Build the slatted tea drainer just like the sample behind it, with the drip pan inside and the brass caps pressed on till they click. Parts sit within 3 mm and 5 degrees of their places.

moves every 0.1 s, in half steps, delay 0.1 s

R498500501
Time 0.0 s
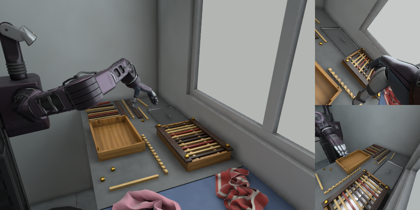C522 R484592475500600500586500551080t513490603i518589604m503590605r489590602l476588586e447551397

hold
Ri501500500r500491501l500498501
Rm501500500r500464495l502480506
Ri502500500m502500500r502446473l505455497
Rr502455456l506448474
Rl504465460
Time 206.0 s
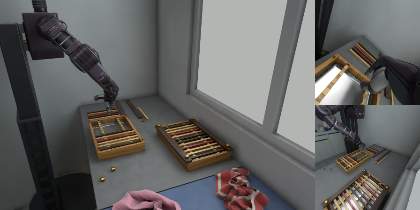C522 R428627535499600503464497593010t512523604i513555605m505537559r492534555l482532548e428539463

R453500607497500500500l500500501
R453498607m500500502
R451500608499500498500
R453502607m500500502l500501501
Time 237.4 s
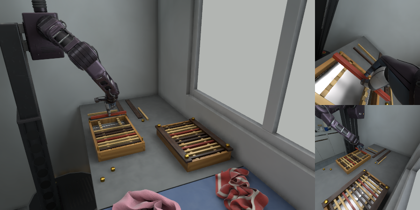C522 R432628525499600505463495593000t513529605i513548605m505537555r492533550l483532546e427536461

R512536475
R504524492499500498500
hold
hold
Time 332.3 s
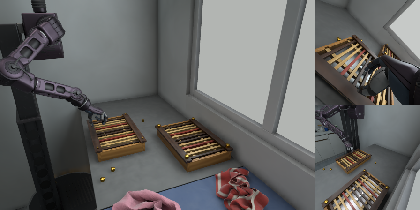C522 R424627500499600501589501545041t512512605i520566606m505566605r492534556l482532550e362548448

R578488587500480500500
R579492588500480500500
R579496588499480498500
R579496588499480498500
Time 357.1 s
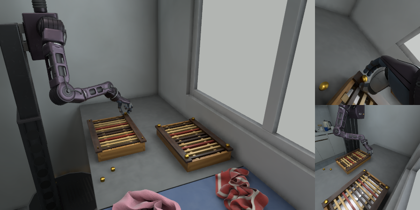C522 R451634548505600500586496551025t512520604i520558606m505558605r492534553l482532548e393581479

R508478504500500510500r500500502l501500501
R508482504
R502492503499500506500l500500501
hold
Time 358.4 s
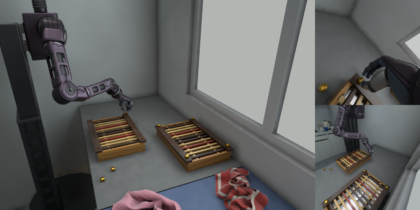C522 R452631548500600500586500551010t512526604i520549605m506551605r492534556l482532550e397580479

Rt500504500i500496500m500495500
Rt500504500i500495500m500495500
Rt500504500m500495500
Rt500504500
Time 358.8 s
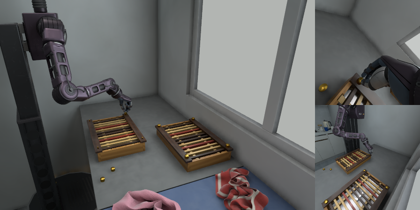C522 R452631548500600500586500551001t512531604i520544606m506545605r492534556l482532550e397580479

R498500501502500499500t500504500
Rt500502500
R498502501t501506498i499497499m499497498r500500499l501501500
R498506501t501510496i498495498m499495497r500500497l501501498
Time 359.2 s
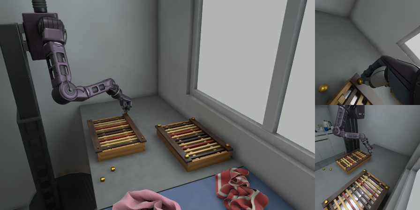C522 R452631548500600500586499551000t513534605i520542606m506542606r492534556l482532550e396580479

R498508501
R498512501t500503499i499498499m500498499
R498516501r500500498l500500498
R498518501t501505499i499497499m500497499
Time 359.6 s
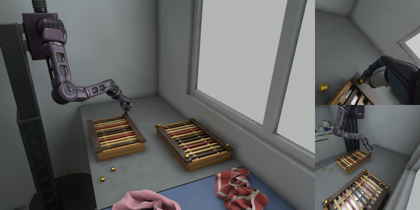C522 R452632548501600501586499551000t512536604i520541605m505541605r492534553l483533548e396580479

Rt501510496i498494498m500495497r500500498l500500498
Rt502513495i498492497m499493497r500500498l500500498
Rr500500498
Rr500500498l500501498
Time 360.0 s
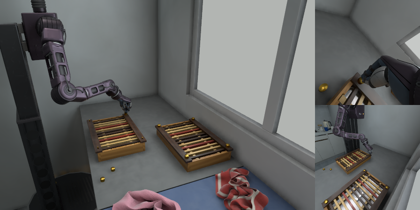C522 R452632548501600501586499551000t513535604i519541605m505541605r492534551l482533546e396580479

R501518502i498494497r500501498
R501526502
R501532502l500501499
R500534500r499501499
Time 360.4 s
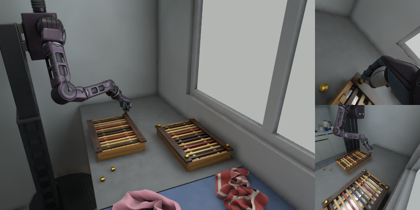C522 R451633548501600501586499551000t512536604i520540605m504539604r492535548l482534544e396580479

R501534502
Rm501495497
Rr500501499
hold
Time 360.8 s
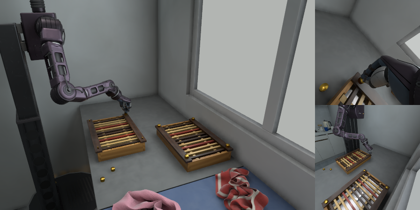C522 R451633548501600501586498551000t512537603i520541605m504540605r491535548l482535543e396580479

R501524502t501509496i498496498m499497497
R500506503t500499499i500503500m500505500r500500502l500500501
R502496503t500488501i501511501m500513501r500497505l501498505
R502490503t500484502i501515501m500516502r500498505l501498506
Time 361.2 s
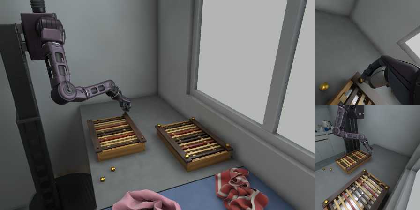C522 R451633548500600501586499551000t513537603i520542605m505541604r492536547l482535543e396580479

R497488502t500483502i500513500m500514501r500499503
R493494500t500491501r500500502l500500503
R494502499r500500502
R497508500l500500501
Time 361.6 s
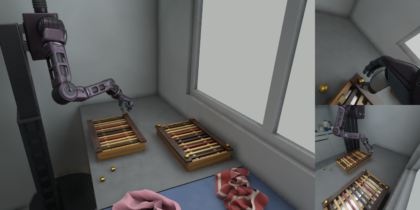C522 R451631548500600500586499551023t513521605i520556605m505557605r492534552l482533549e396580479

R498514501r500500502
R500516503t500501500
R500516503
R500510503
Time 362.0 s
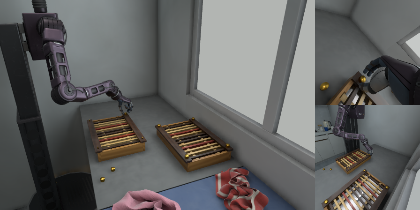C522 R451634548500600500586500551024t513520605i520557605m505558605r492534555l482533550e395580479

hold
hold
hold
Rt500505500i500495500m500495500
hold
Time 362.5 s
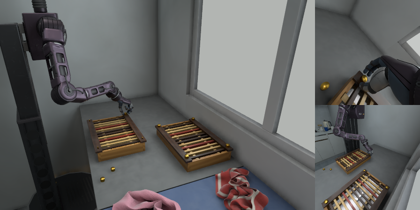C522 R451635548500600500586499551024t513521605i520557605m505558605r492534555l482533550e395581479

Rt500505500m500495500
Rt500505500i500495500m500495500
Rt499500500i500495500m500495500
Rm500495500
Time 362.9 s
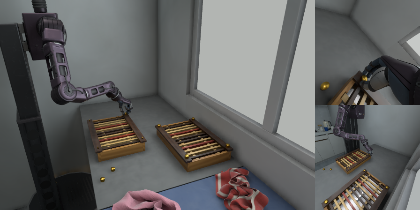C522 R451635548500600500586499551013t513526605i521552605m505552606r492534555l482533550e395581479

Rt500505498i499499499m500499499
R498502501r500500499l500500499
Rr500500498l500500498
Rt500504499
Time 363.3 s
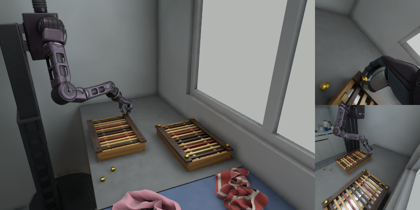C522 R451635548500600500586499551013t513526604i520551605m505551605r492534555l482533550e395581479

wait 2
R500498500
R500494500
R501490502
R501488502498500501500
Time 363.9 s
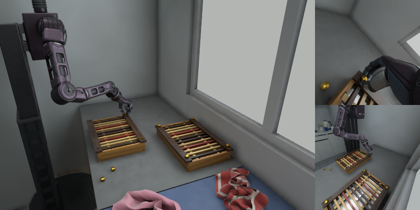C522 R451635548500600500586499551013t513526604i520552605m505552605r492534553l482533548e395580479

R500490503r500501499l500500499
hold
hold
R498500501t500502501i500497501m500496501r500499503l500500503
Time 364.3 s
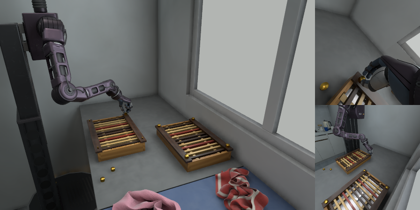C522 R451633548500600500586500551008t513529604i520550605m505551605r492535552l482533547e396580479

hold
Rt500502501i500496500m500495500
Rt500504500i500494499m500494499
R498496501t500494500i500503500m500507499
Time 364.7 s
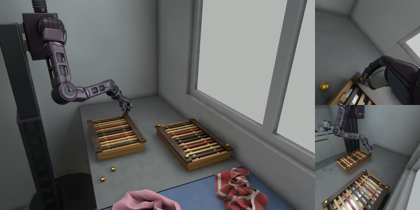C522 R451633548500600500586500551003t513531605i520547605m505548606r492533555l482533550e396580479

R498480501t500487500i500513500m500515499
R497460495m500516499
R490440473498504501500i500510500m500508500
R484434446496508505500m500501500
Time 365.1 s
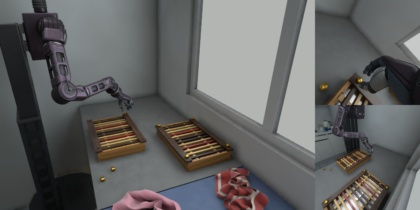C522 R451628547500600500586500551025t513521605i520557605m505561605r492533555l482533550e396579478

R477442418496512508500
R470458401495514511500
R466470392494516512500
R467478391494516512500e471412418
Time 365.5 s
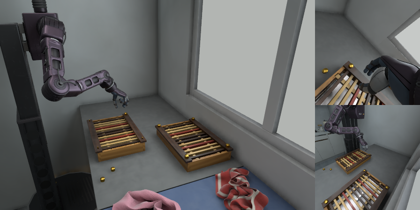C522 R446617530494600497590506544028t513519605i520559605m505560605r492533555l482533550e394570464

R470484389494516512500
R472488388495518511500
R476490387496518508500
R481492386496520505500e424444465
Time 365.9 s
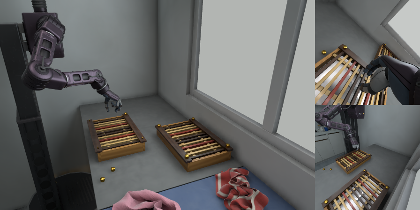C522 R439614507486599496593514533028t513519605i520559605m505560605r492533555l482533550e387552449

R487496384497520502500e406474485
R490500382498522501500e396498502
R496502380499522498500e406512515
R501504380498524497500e420522525
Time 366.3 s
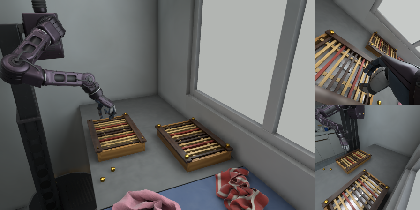C522 R437613484484599497597516519028t513519605i520559605m505560605r492533555l482533550e370545445

R507506382498524494500e439534531
R511510384500524493500e455546537
R515514386500524490500e472556540
R516518388498524490500e490562544
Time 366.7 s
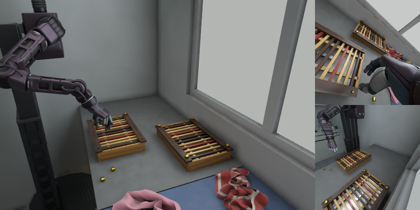C522 R438614460488599500599512503028t513519605i520559605m505560605r492533555l482533550e356551451

R515524394498524490500e507552534
R517530402498522490500e520532518
R516538408498520490500
R516546418497518492500
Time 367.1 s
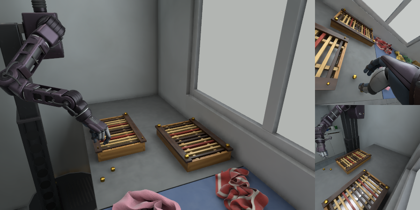C522 R441620439495600501599505488028t513519605i520559605m505560605r492533555l482533550e356560457

R513556432495514493500
R512564448497512495500
R509570464498508497500
R507568475498506497500
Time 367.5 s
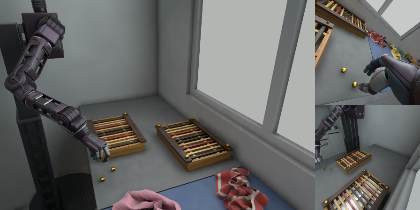C522 R443631425499600501598501478028t513519605i520559605m505560605r492533555l482533550e364564458

R504560488
R502546499
R501524502
hold
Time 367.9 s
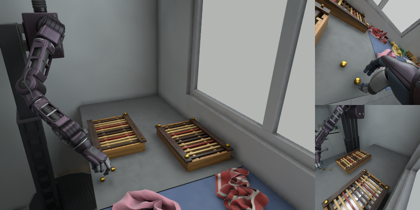C522 R443642423501600500597499476028t513519605i520559605m505560605r492533555l482533550e371568461

hold
R501498504
hold
R501500504
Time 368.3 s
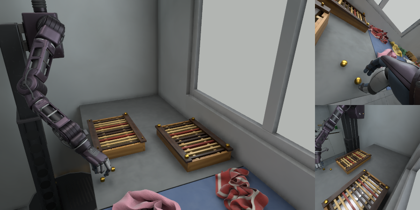C522 R443643423501600500597499476028t513519605i520559605m505560605r492533555l482533550e372569461

R501508504
R502518506501502502500
R503524508
R502526506
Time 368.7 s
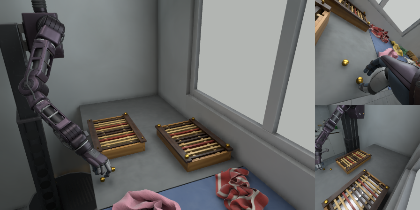C522 R444645423500600501597500476028t513519605i520559605m505560605r492533555l482533550e373569462

R501524504
R500520503
hold
hold
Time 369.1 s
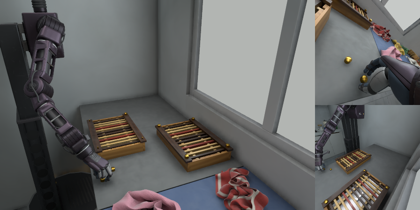C522 R444650423500600501597500475028t513519605i520559605m505560605r492533555l482533550e377571464

hold
hold
hold
R502498503
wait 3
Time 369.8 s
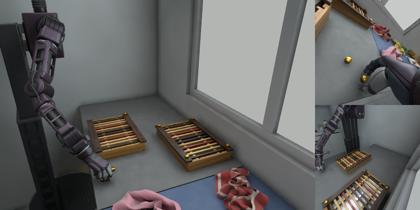C522 R444650423500600501597500475028t513519605i520559605m505560605r492533555l482533550e378571464

Rt500506500i498498500m499497500
Ri499496500m499496499
Rt500506500m499496499
Rt500507500i500496500m499496499
Rt501507499i500495499m499496499
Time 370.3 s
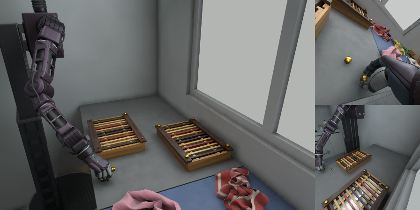C522 R444650423500600501597500475019t513524605i519556605m504556604r492533555l482533550e378571464

Rt501508499i499495499m499496499
Rt501509498i499495498m500496499
Rt500510497i499495498m500496499
Rt500510497
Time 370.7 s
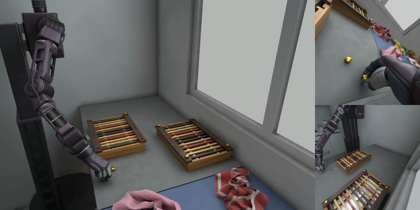C522 R444650423500600501597500475012t514529605i518553605m503553604r492533555l482533550e378571464

Rt499510497
Rt499510497
Rm500496499
hold
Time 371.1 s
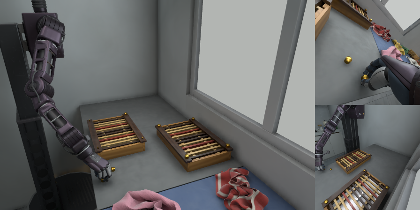C522 R444650423500600501597500475011t512530604i518553605m503553604r492533555l482533550e378571464

R501488504
R501470504
R497444510498496501500
R492416520500492500500
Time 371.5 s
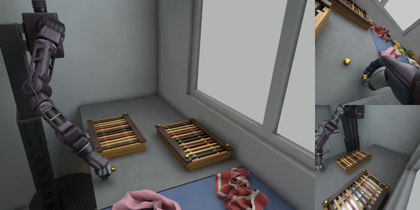C522 R444647424500600500597500476011t512530604i518553605m503554604r492533555l482533550e376571463

R484404540499484498500
R475408562499474498500
R466428580500466500500
R464450591500462500500
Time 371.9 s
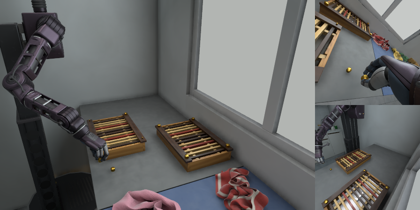C522 R440629432500600499599500489011t512530604i518553605m503554604r492533555l482533550e361563458

R463470597502458499500e446484506
R462486598502458499500e453504523
R462494598500458500500e459510529
R462498598500458500500e464518535
